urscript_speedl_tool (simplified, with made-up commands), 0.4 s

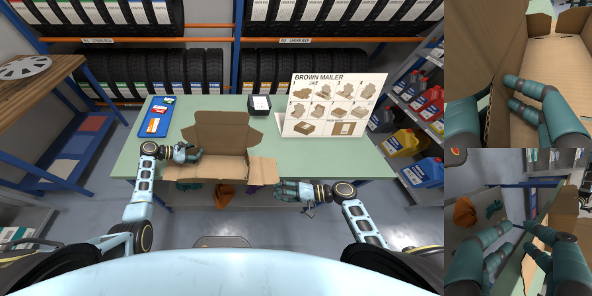R 232 617 209, -84 50 20, -48 -87 11, 14, tips 18 -15 131, 19 15 131, -19 16 132, -19 -15 131. L -94 581 373, 89 41 22, 16 17 -97, 0, tips 19 -12 120, 19 -23 129, -19 -19 129, -19 -8 123. Base. Head 0 55. Camera 1489, 0 82 58, 100 0 0

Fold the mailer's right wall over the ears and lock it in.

right: speedl(in_tool([-0.010, 0.052, -0.049, -0.01, 0.01, -0.01]), a=5)
right: rq_move(222)
right: set_thumb([0.000, 0.000, 0.000])
right: set_index([0.000, 0.000, 0.000])
right: set_middle([0.000, -0.003, -0.001])
right: set_ring([0.000, 0.000, 0.000])
left: speedl(in_tool([0.000, 0.000, 0.000, 0.00, 0.00, 0.00]), a=5)
left: rq_move(255)
left: set_thumb([0.000, 0.000, 0.000])
left: set_index([0.000, 0.000, 0.000])
left: set_middle([0.000, 0.000, 0.000])
left: set_ring([0.000, 0.000, 0.000])
set_base([0.000, 0.000, 0.000])
set_head([0.00, 0.00])
